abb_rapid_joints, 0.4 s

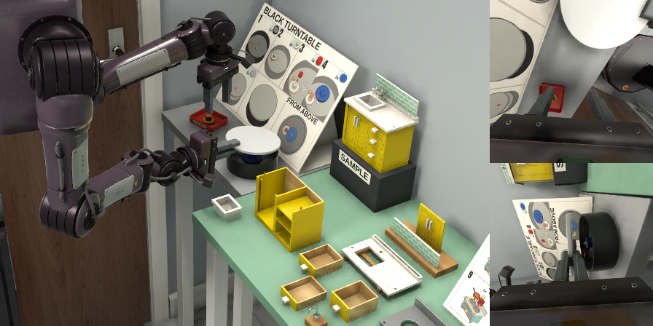R joints -5 -2 -49 77 29 9 93, 496 103 83, 93 34 -11, -10 -4 -99, 7. L joints 14 -1 8 94 -8 -107 -57, 511 266 110, 0 0 -100, -84 -54 0, 60. Torso joints 838. Base. Camera -81 -1435 1154, 30 77 -56, 94 -35 3
T_ROB_R: MoveAbsJ [-4.8,-1.8,-48.7,77.2,29.2,8.9,92.8], vmax, fine, tool0;
T_ROB_R: g_MoveTo 7.0;
T_ROB_L: MoveAbsJ [13.9,-0.7,8.4,93.8,-8.4,-107.5,-57.5], vmax, fine, tool0;
T_ROB_L: g_MoveTo 59.6;
Set_torso [837.8];
Set_base [0.0,0.0,0.0];

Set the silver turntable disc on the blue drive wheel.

T_ROB_R: MoveAbsJ [-4.7,-2.0,-48.5,76.1,29.1,9.8,93.2], vmax, fine, tool0;
T_ROB_R: g_MoveTo 0.1;
